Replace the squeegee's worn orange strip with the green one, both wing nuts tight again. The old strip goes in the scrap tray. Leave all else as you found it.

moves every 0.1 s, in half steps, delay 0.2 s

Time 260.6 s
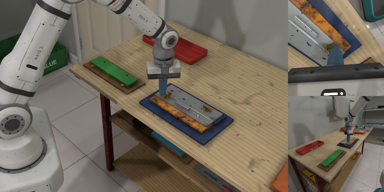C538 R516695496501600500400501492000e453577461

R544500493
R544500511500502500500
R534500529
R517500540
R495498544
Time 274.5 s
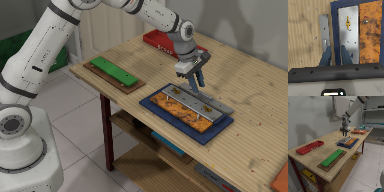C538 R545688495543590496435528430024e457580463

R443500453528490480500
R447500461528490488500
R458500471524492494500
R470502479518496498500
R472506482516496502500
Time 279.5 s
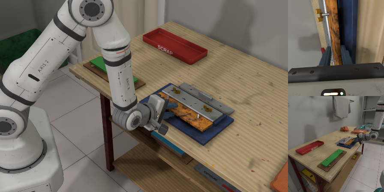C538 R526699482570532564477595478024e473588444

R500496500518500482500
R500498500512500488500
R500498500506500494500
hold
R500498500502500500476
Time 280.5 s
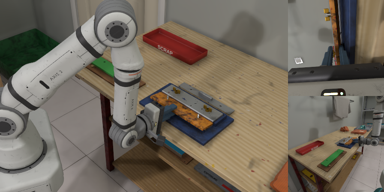C538 R526698483573514567490599490009e482597444

hold
R500496502502500496500
R500494502504500494500
R500492500506500494500
R500490500506498494500
R500490500
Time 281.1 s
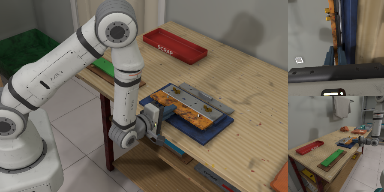C538 R526697483573511567492599493008e483598444

R500488500
R500486502500500500500
R500486502
R500486500
R500486500
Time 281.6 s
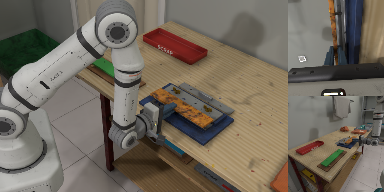C538 R526695483573509568493600494008e481597443

R500490500
hold
hold
R500486500
R500468500
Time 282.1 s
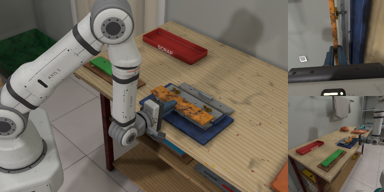C538 R526693483573509568493600494008e480595443

R500440500
R498422504
R500416522496496502500
R499424546490494504500
R501452578484490508500
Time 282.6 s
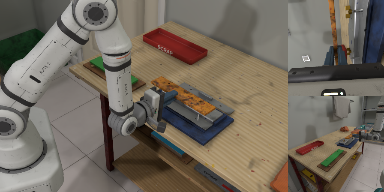C538 R526679484572510568493599493008e466582443

R500480602482488510500
R504498616480488512500
R502502618480488512500
R500502618480490512500
R502506616480492512500
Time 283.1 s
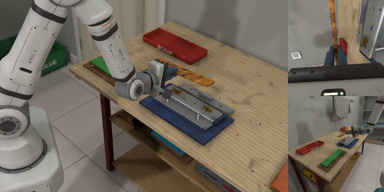C538 R527673509564527572486596476008e451574453

R502506616482494512500
R502504614484496512500
R502504614484498512500
R504504616484500512500
R504504616486500512500
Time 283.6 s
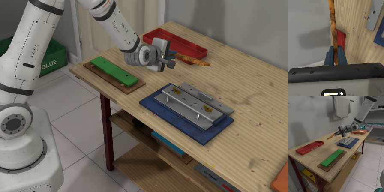C538 R528674541556547568476588459008e447575465

R504502614486502512500
R502502612486504512500
R502502612486506514500
R504504614488506514500
R504502614490508514500
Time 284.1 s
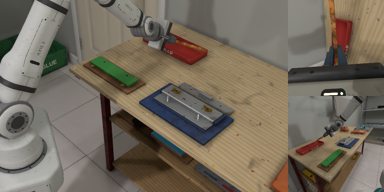C538 R530675568552560560466580450008e448583480

R504502612490508514500
R504502610490510514500
R504510604490510514500
R502520594492510512500
R503536568494508508500
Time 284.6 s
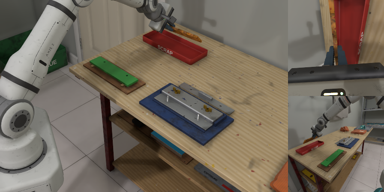C538 R531677596548573549451569446008e451599498

R501548540498506506500
R500546518
R500534506500500500500
R500518500
R500506498
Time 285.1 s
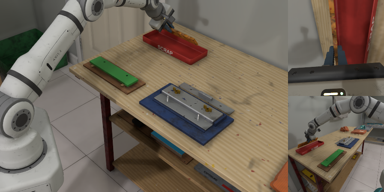C538 R531688606546577545446564446008e454613507

hold
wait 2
R504506498
R508514498
R512524498
R512528498502502500500
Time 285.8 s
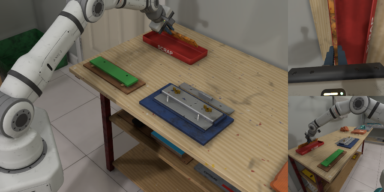C538 R532690606546577545446564446008e455614508

R508524498
R504518498
R502512498
R500512498500500500522
hold
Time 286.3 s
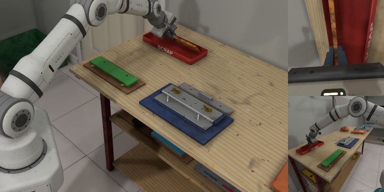C538 R534696605546576545445565447008e456618509

hold
hold
hold
hold
R500500500498500500500
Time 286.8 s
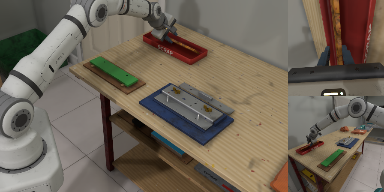C538 R534697605546576545445565447030e456618509

R498508498496500502500
R494514496494500506500
R492518492494500508500
R490516492492500508500
R490518490492500508500
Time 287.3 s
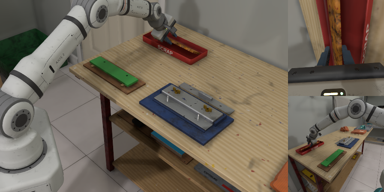C538 R533700604543580542443560444030e457619509

R490514492492500508500
R492508492494500506500
R492502492
hold
hold
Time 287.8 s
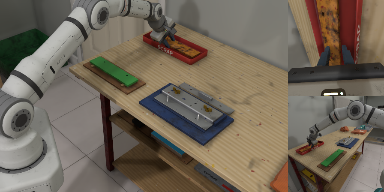C538 R531702602539584538440554441030e457620510

hold
R498488496
R494472492
R486448486
R480434482500500500540
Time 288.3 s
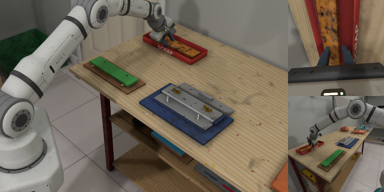C538 R530699601539584538440554441030e456618509

R468430471498500504540
R457440459494500508540
R437462443486500512540
R421482429482500518533
R411496420478500522500
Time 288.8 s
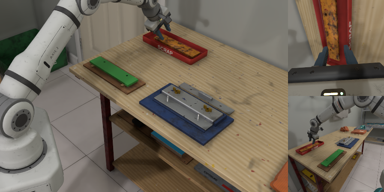C538 R519685591534588533437548438053e450602502

R409500416478500522500
R409502418478500522500
R407502418478500524500
R409500418478500524500
R409500418478500524500
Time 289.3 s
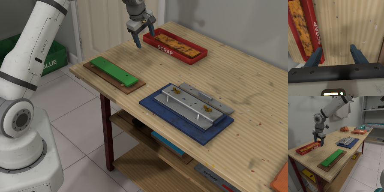C538 R496685571517597516430523432073e441588493

R409504418478500522500
R411510420480500520500
R417518427486500514500
R429524437490500510500
R449526455
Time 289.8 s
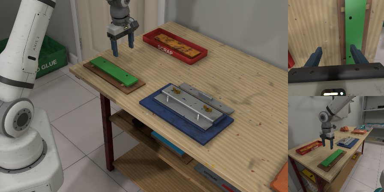C538 R476687553502600502428503430073e434579485

R468520473
R486510488
hold
hold
hold
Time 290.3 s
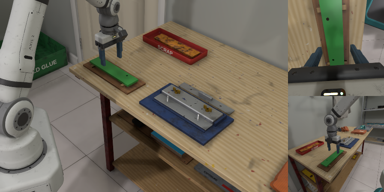C538 R468691547500600500428500430073e431577482

hold
R500508500
R502520500
R504532502
R506540502
R504540502
R502534500
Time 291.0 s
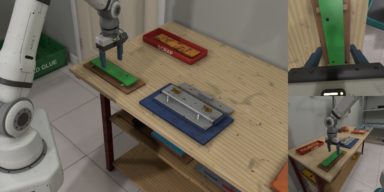C538 R469696547500600500428500430073e433579485

R500524500
R500516500
R500508500
R500502500
hold
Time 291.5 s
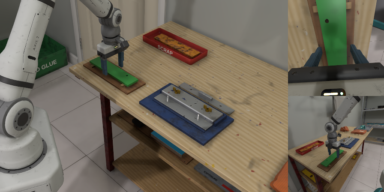C538 R469702547500600500428500430073e434581488

R500500500500500500473
hold
hold
hold
hold
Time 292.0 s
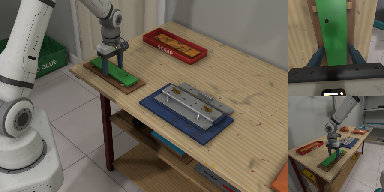C538 R469702547500600500428500430056e435581488

hold
R500492500
R500480500
R500460498
R502442496
R514436482
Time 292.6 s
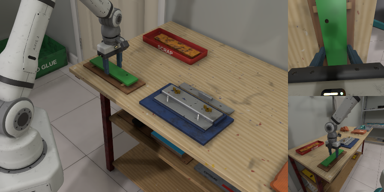C538 R469700547500600500428500430055e434580486

R531446463
R549466439
R563486423
R569496415
R572500411
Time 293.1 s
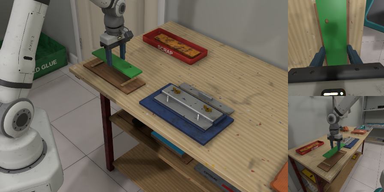C538 R476688538500600500429500430055e434574476

R572500411
R574502411
R574502413
R572502413
R572500411
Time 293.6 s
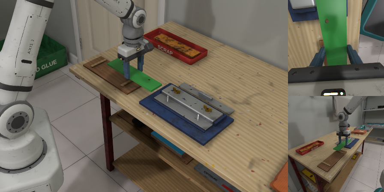C538 R496689514499600500428500430055e441573466

R572500411
R574500411
R572500413
R569500415
R565502421
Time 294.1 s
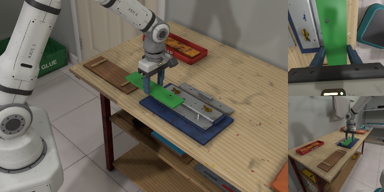C538 R512689493500600500428500430055e448573457

R553502437
R537500457
R518498476
hold
R502498498
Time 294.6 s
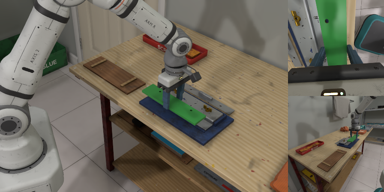C538 R525689477500600500428500430055e454576452

hold
hold
R500500502
R502502504
R506502506
R508502508
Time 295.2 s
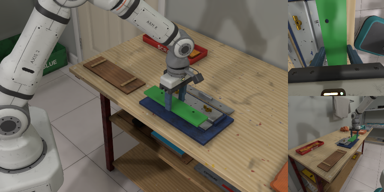C538 R526690477500600500428500430055e455576453

R508502508
R506504508
R506504506
R506504508
R508502508
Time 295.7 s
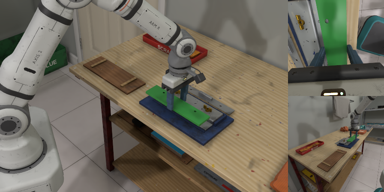C538 R527691479500600500428500430055e457577454

R508502508
R506502506
R506504508
R508504508
R508504508
